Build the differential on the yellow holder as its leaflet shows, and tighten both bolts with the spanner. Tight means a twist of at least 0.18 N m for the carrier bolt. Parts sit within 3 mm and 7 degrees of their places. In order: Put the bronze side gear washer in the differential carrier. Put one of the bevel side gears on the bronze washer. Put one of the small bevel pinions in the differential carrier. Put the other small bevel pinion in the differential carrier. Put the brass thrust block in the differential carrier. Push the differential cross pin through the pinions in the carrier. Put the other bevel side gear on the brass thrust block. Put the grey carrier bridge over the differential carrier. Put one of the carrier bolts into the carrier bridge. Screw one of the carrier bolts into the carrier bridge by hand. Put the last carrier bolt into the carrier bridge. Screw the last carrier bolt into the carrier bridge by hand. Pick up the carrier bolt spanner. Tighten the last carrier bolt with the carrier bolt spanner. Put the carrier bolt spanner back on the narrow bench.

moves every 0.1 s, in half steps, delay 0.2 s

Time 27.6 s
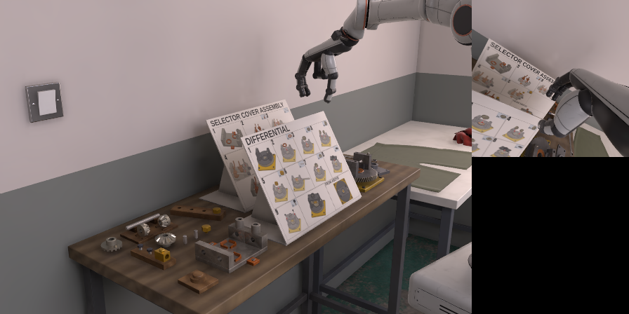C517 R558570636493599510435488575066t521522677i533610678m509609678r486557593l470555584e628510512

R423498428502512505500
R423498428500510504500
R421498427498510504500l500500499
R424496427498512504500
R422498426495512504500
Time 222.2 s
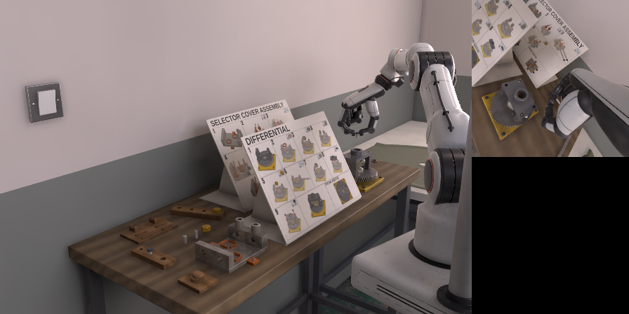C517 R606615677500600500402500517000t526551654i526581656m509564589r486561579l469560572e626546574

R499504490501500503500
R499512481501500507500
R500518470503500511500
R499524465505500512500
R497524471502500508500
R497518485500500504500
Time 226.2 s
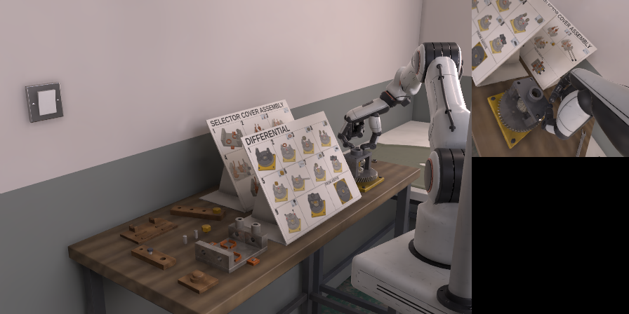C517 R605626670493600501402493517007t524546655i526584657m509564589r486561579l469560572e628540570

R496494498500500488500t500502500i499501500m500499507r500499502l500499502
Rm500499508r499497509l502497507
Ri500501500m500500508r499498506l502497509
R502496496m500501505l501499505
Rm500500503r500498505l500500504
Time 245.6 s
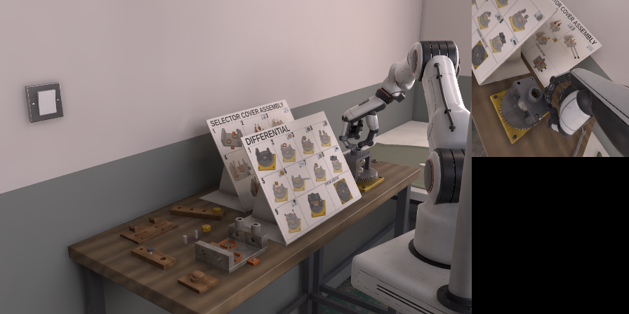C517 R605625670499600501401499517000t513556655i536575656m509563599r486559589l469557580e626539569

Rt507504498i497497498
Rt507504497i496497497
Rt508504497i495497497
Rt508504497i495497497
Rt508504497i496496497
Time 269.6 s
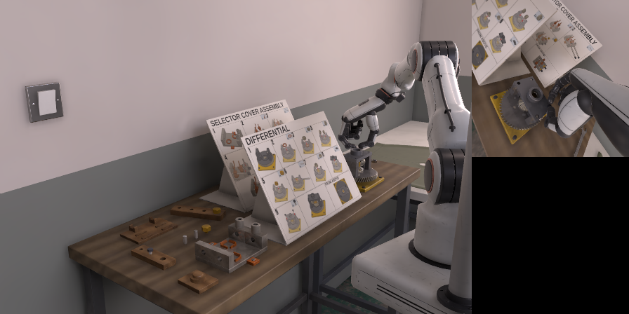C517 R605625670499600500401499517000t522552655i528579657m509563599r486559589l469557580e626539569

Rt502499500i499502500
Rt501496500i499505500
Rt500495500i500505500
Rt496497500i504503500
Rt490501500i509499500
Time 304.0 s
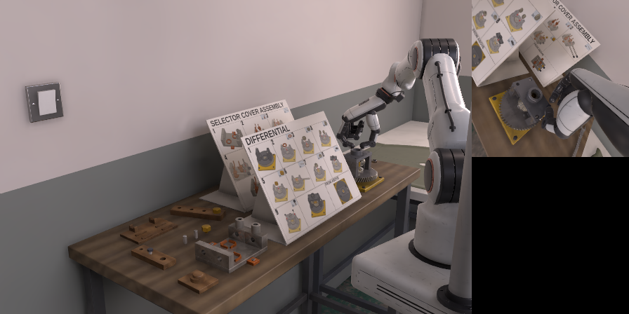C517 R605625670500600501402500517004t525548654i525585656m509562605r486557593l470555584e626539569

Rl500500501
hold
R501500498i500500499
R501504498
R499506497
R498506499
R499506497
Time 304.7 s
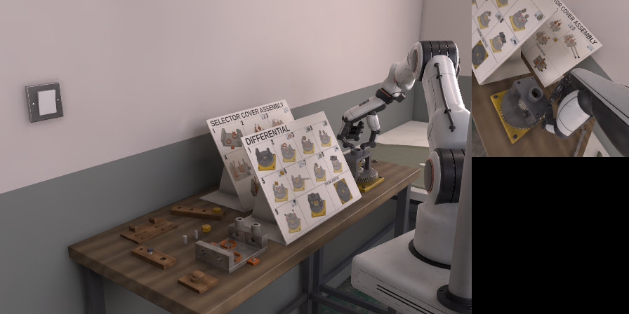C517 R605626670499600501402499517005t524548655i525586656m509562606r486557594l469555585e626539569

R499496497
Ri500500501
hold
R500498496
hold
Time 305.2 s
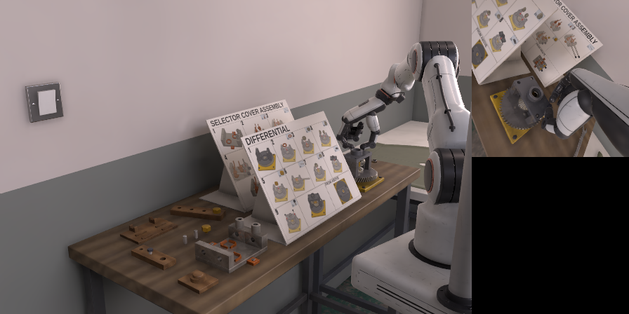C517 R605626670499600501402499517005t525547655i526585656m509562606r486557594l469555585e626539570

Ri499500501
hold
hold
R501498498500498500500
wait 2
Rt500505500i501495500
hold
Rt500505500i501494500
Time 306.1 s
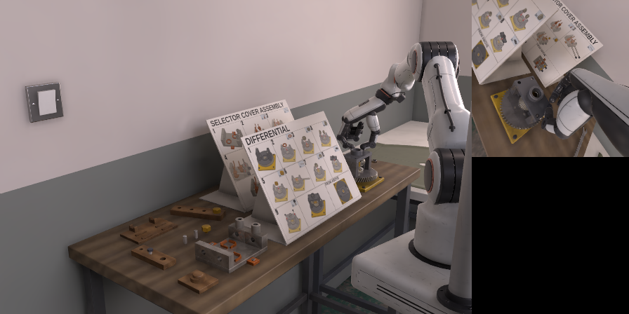C517 R605626670499600500401499516004t525548655i525585657m509562606r486557594l469555585e626540570

Rt500503500i500499500
Rt500500499i500498499m500500499r500500499l501500499
Rt500502498i500496498m500500496r500500496l501501496
Rm500499495
Rt500503499m500500495r500500496l501500496
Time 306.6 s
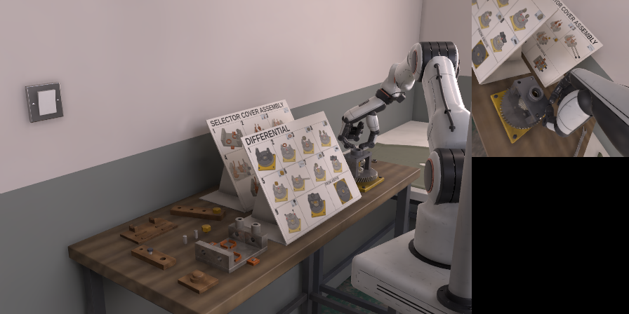C517 R605626670499600500401499516000t524552654i526581657m509562603r486557591l470556582e626540570

Ri501496498m500500495r500500496l500500497
Rt501504499i501495498m500500496r500500496l500501497
Rm500500496r500501496l501501497
Rm500500496r499501496l501501497
Rm500500496r499501496l500501497
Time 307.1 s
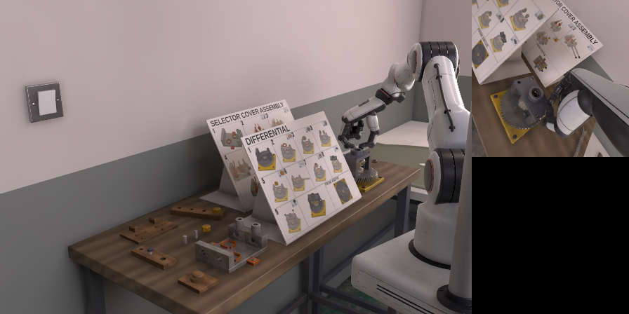C517 R605626670499600500401499516000t524552654i526581657m509561596r486557586l470557578e626540570

Rm500500496r499501496l500501497
hold
Rm500502498r500502498l500501498
hold
Rm500502498r500502498
hold
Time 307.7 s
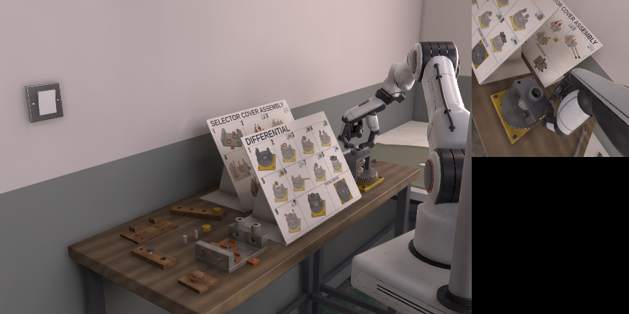C517 R605626670499600500401499516000t524552654i526581657m509564589r486560580l469559573e626540570

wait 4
Rt501503499i501497499m500500501r500500501l500500501
Rt500496500i500504500m500500503r500499502l500499502
Rt499495500i501505500m500499504r500499503l501499503
Rt495496500i505504500m500499504r500499503l501499503
Rt490501500i509499501m500500503r500500503
Rt488506500i511495500m500500503r500500503l500500502
Rt491507500i507493500
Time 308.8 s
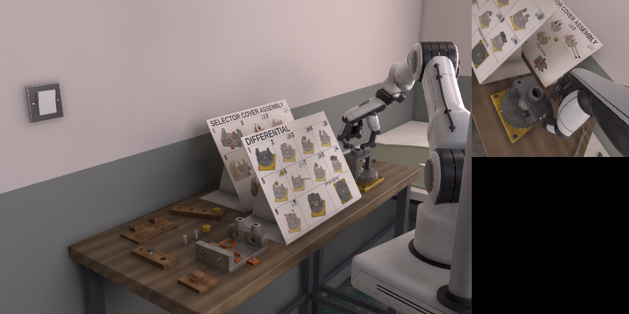C517 R605626670499600500401499516004t519549654i532584657m509563594r486559584l469558576e626540570

Rt497507500i502494500m500500502l501500502
Rt503506499i497494499r500499501
Rt506507499i495494498m500500501
Rt506504499m500500501r500500501
Rt506503499i497497499l500500501
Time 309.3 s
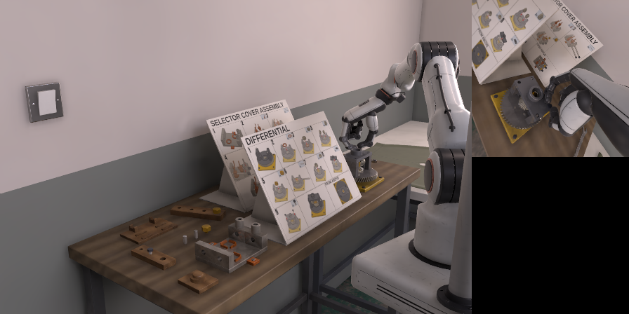C517 R605626670499600500401499516000t512557654i536575657m509563597r486558587l470558579e626540570

Rt508502498i497497498r500500501
Rt509502498i496498498m500500501
Rt511502498i496498497
Rt512502498i495498497
Rt512503497i495497497
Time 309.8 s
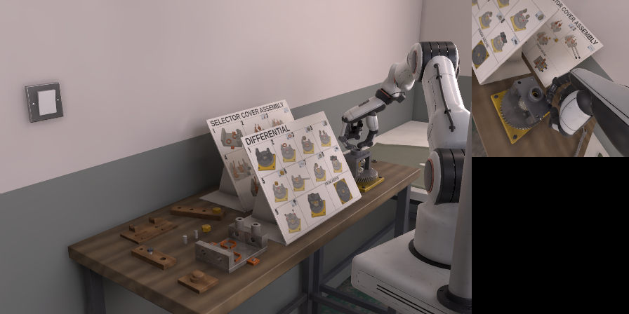C517 R605626670499600501401499516000t513555655i532578658m509563598r486558588l469558579e626540570

Rt512504497
Rt512504498i498496499
Rt510498500i498502501r500500501
Rt510495500i499505501
Rt503495500i499505500
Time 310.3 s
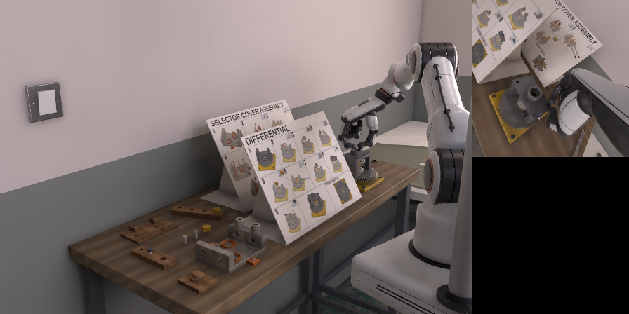C517 R605626670499600500401499516000t524552655i526581657m509563598r486558588l469558580e626540570

Rt497496500i502504500
Rt491500500i507501500
Rt487504500i511497500
Rt488507500i511494500
Rt494507500i505494500
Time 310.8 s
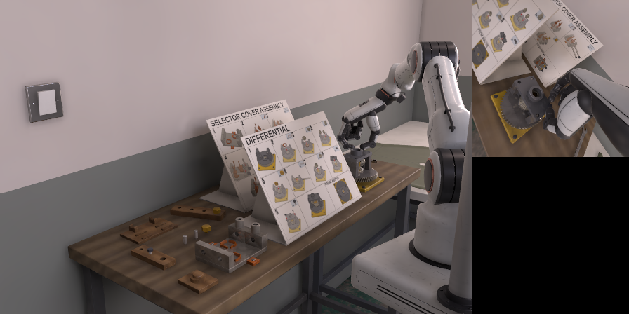C517 R605626670499600500401499516001t514551655i535582657m509563598r486558588l469558580e626540570

Rt501507499i500494499
Rt506507498i496493498
Rt506506498i495494498
Rt506503499
Rt507503499i497497499
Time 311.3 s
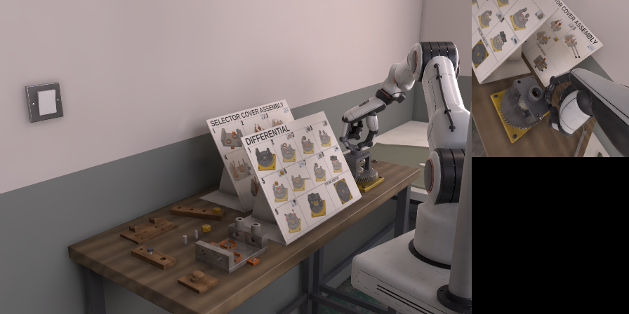C517 R605626670499600500401499516000t512558655i536575656m509563598r486558588l469558580e626540570

Rt508502498i496498498
Rt510502498i496498498
Rt512502498i495498498
Rt512503497i495497497
Rt512503497i495497498
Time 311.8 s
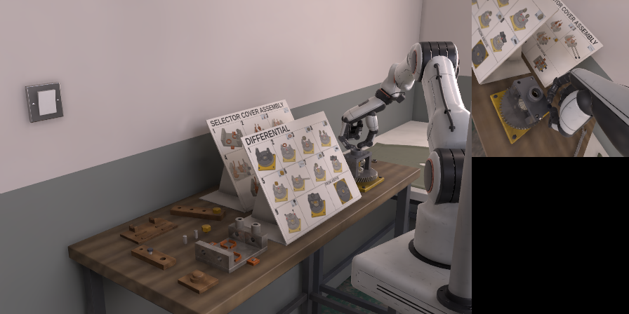C517 R605626671499600501401499516000t514555655i531578657m509563598r486558588l469558580e626540570

Rt512504497
hold
Rt510502498i500499499
Rt510497499i500503500
Rt505494500i499506500
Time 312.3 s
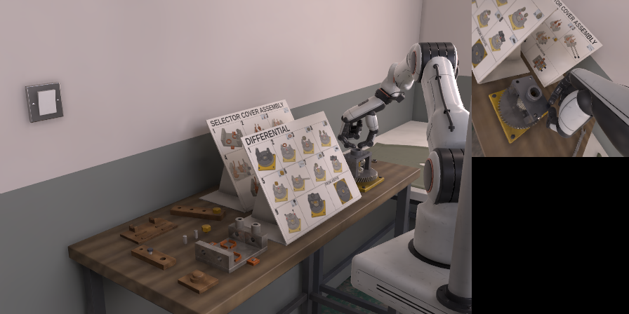C517 R605626671499600501401499516000t521553655i526580657m509563598r486558588l469558580e626540570

Rt501495500
hold
Rt499499500i501501500
hold
Rt500501500i499500500
Rt499500500i499500500m500499504r500499502l500499501
Rm500500503r500498504l500500502
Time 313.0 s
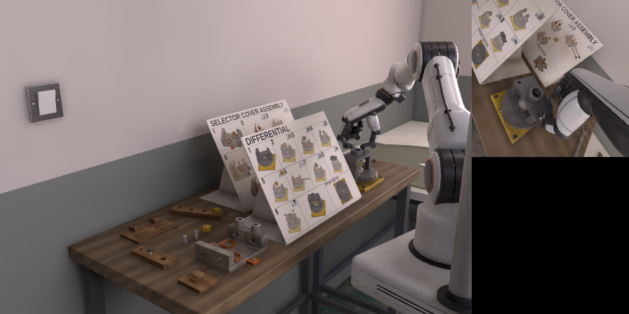C517 R605626670499600500401499516005t525548654i526585657m509563598r486558588l469558580e626540570

Ri500501500m500500503r500499504l500500502
Rt500498500i500503500m500500503r500500503l500500502
hold
R499500497m500500503l500499501
Rm500499502l501499501
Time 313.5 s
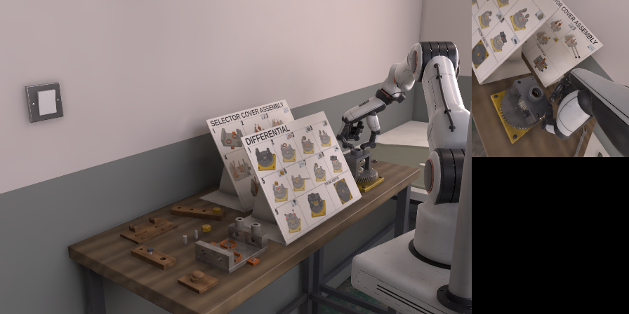C517 R605626670499600500401499516008t524546654i525588657m509562603r486557593l469557582e626540570

hold
R499498497l501499501
hold
R499500497l500499501
hold
Rt500500501
R500500496
R499498497
R499498497
Rt500499501
hold
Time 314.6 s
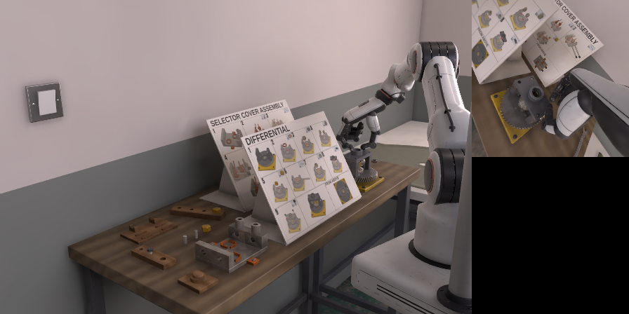C517 R605626670500600500401499516008t524546655i525588657m509562605r486557594l470555585e626540570

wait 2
Rt500500501i500499500
Rt500504500i500495500
hold
Rt500504500i500495500
Rt500503500i500500499
hold
R502500496t500498500i500498499
Rt501500499i501495498m500500499r499500499l501500499
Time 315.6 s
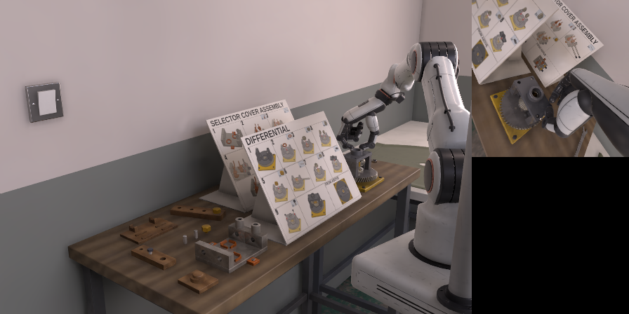C517 R605626670500600500401499516002t524550655i525586657m509561605r486557594l470555585e626540570

Rt501503498i502492497m500500496r499500496l501501496
R502500496t501505498i502491497m500499495r500500496
R502500496i501492497m500500495r500500496l501501496
R500502496m500500495r500500496l501501497
Rm500500495r500501496l501501497
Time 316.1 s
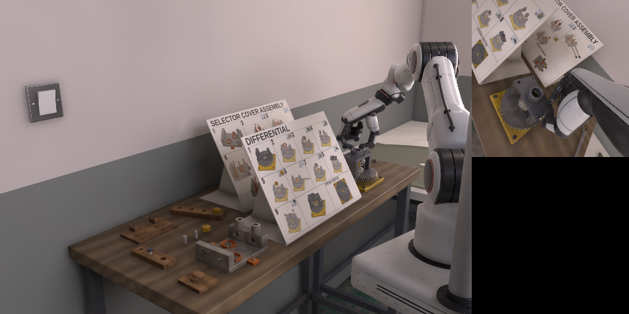C517 R605626670499600500401499517001t525551654i526585657m509561601r486557590l470556581e626540570

R499498497m500500496r500501496l500501497
Rm500500496r500501496l500501497
Rm500500496r500501496l500501497
Rm500501496r500501496l500501497
Rr499501497l500501497
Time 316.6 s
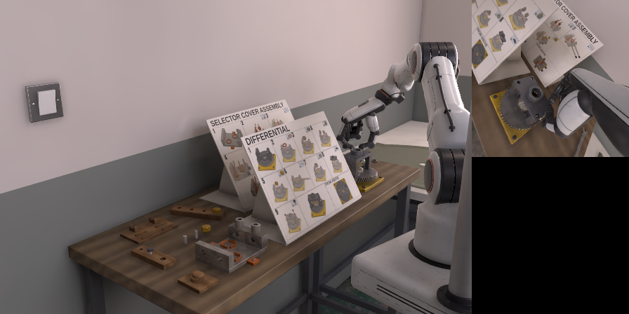C517 R605626670499600500401499517001t525551654i525584657m509561593r486558584l470558576e626540570

R499498497t500502499i501496498m500501499r500501499l500500499
Rt500501500i500499500m500499502r500500502l500499501
Rt500499500i500501500l500499502
Rt500498500i500502500
Rt500497500i500503500l501500501
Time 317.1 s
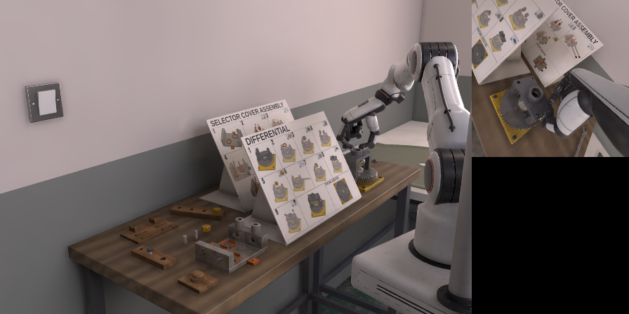C517 R605626670499600500401499517001t525550654i525585657m509561592r486558582l469558574e626540570

Rt500497500
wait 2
Ri500501499m500500502r500499502l500500501
Rt500499501m500500507r500499503l501498504
Rm500500509l501497504
Rm499500507r500499503l501498504
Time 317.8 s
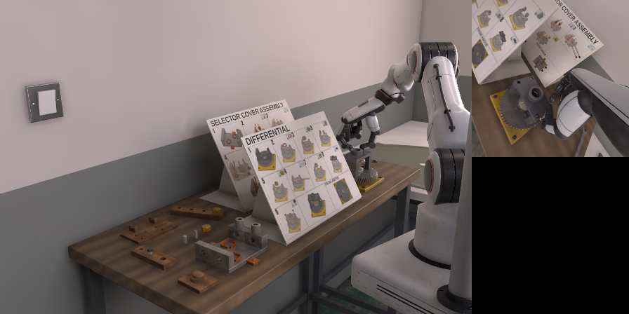C517 R605627670499600500401499516007t525547654i525588657m509561594r486558584l469558576e626540570

Rr500500503
Ri500499500r500500503l500500502
Rr500500503l500500502
Rt500499500r500500503
hold
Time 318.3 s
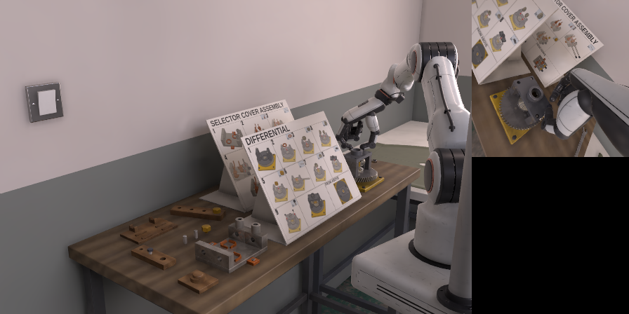C517 R605626670499600500401499516007t525546654i525588656m509561602r486557589l470555581e626540570

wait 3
Rt499503501i500496500m500501503r499500503l500500503
Rt499504501i500495500
Rt500504500i500495500m500501503
Rt500503500i500495500
Rt500503500i500499500
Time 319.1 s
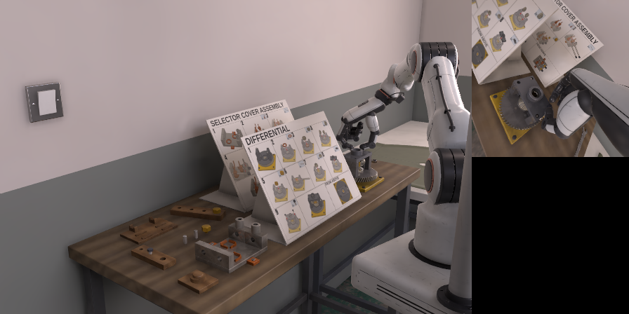C517 R605626670500600501401499516003t524549655i525585657m509561604r486557594l469555585e626540570

Rt500499499i500498498r500500499l501500499
Rt501501498i501496497m500500496r500500496l501501497
Rt501502498i501495497l501501496
Ri501495498m500500495r500500496l501501496
Rm500500495r500500496l501501496
Rr500501496
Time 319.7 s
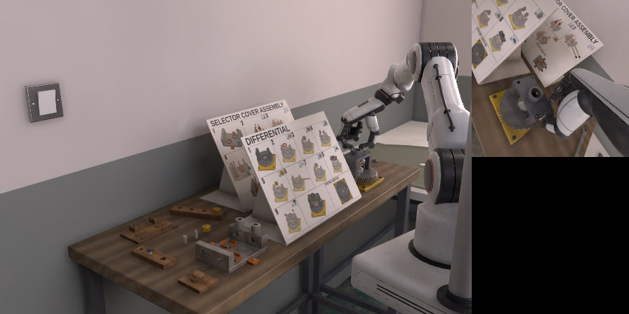C517 R604627671499600500401499517002t524549653i525584657m509562601r486557590l470556581e626540570

Rm500500496r500501496l500501497
Ri501495498m500500496r500501496l500501497
Rt500503500m500500496r500501496l500501497
Rm500500496r500501496l500501497
R499498497m500501496r500501497l500501497
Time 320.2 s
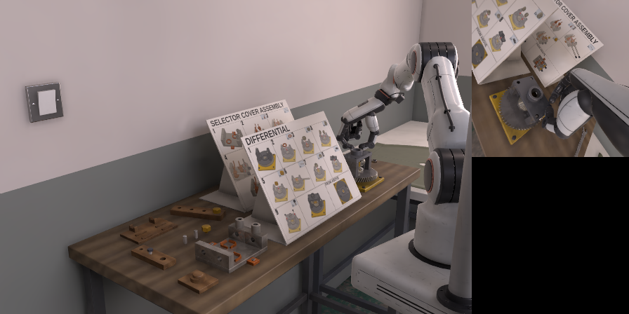C517 R604626671499600500401499517002t524550654i525583657m509562594r486558584l469558575e626540570

Ri501495497r500501497
Rm500502498r499502498
hold
Rr499502499
Rt500504499i501494497r500501500
Rt500503499i501496498
Rt500501500i500499500r500499500
Rt500499500i500501500
Rt500498500i500502500
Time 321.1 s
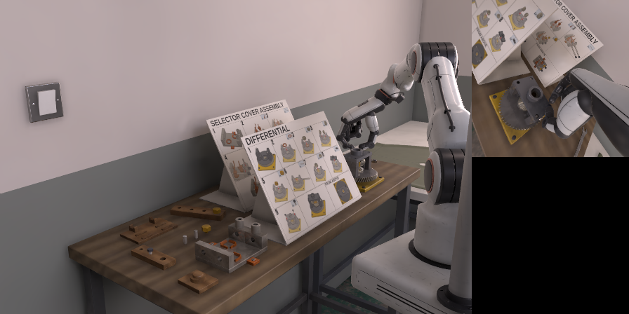C517 R604626671499600500401499517003t524550654i525584657m509564589r486560580l469559572e626540570

Rt500497500i500503500
hold
Rt500498500
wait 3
R499492497
R499488497
R501486498t500500501i500501500m500498506r501499505l500498504
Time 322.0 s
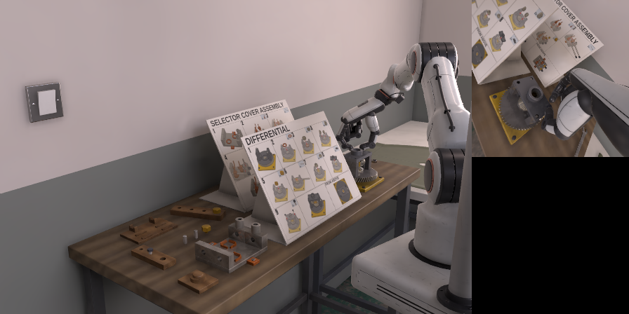C517 R604626671499600500401499516007t524546654i525586657m509564589r486560580l469559572e626540570

R501488498m500497510
Rm500498511r501496506l501496505
Ri500500499m500500509r499498508l501499506
Rm500502505l501499505
Rm500500503r499501505l501500505
